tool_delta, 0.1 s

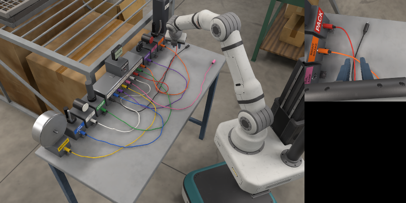R 143 1032 1357, 13 91 40, 95 0 -31, 22. Base. Camera 1956, 0 75 67, 100 0 0

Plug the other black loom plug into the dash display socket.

R537518521493501517500 B500500500
